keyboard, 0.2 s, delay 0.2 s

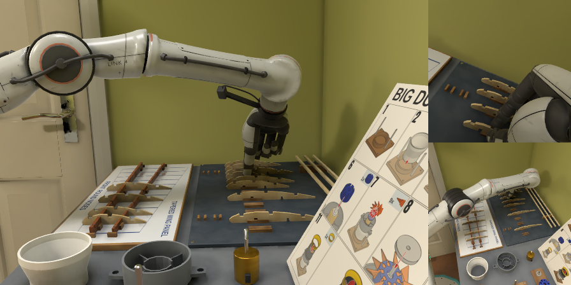R 77 263 956, -20 97 10, 13 -8 99, 0, tips 22 56 177, 23 78 179, 9 62 106, -14 57 94, -30 56 84. Base. Camera 288, -1 19 98, 100 3 0

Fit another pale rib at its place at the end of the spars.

> a14 r20 s16 thumb -1 2 0 index 0 -1 1 middle 0 1 -3 ring 0 0 -2 little 0 1 -2
